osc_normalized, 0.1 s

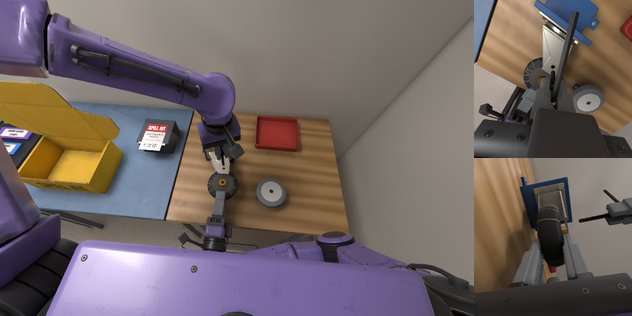R 305 73 67, 100 -1 -1, 1 0 100, 31. L 396 74 188, -1 0 -100, 39 -92 -1, 12. Base. Head 5 60. Camera 116 6 657, 49 4 -87, 9 -100 0

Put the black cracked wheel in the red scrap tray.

[0.003, -0.103, 0.058, 0.001, 0.006, -0.042, 0.57, 0.002, -0.004, 0.003, 0.001, 0.001, -0.104, 1.00, 0.000, 0.000, 0.000, 0.000, 0.000]
